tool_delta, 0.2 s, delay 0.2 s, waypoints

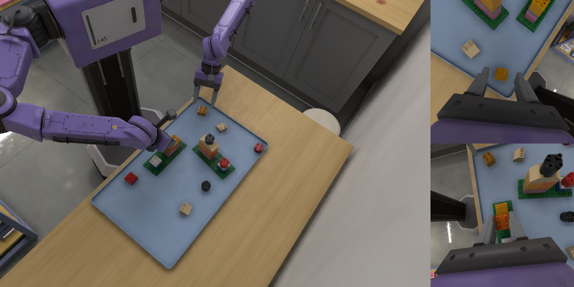R -63 930 524, 32 85 41, 79 0 -62, 30. L 55 964 710, -11 89 -43, -97 0 24, 56. Base. Camera 1030, 9 87 48, 99 -10 0

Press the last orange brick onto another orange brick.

R497499506500500501470 L501500500500500502500 B500500500
